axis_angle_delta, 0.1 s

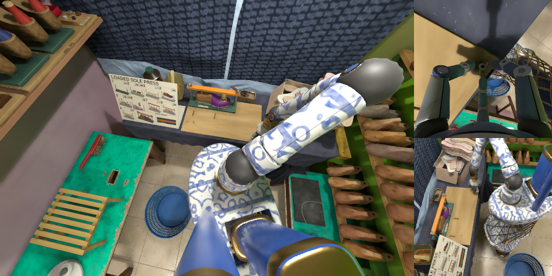R 254 -261 795, 0 0 -100, -90 44 0, 36, tips 0 -26 147, 23 13 146, -23 13 147. Base. Head -15 66. Camera -3 135 1570, 39 -10 -91, -26 -97 0

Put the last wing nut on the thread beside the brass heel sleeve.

position: 0.1 0.0 -1.1; rotation: 0.00 0.00 -1.00 2.5; gripper: 3.6; thumb: 0.0 0.0 0.0; index: 0.1 0.0 0.1; middle: 0.0 0.0 0.0
base: 0.0 0.0 0.0
head: 0.0 -0.1
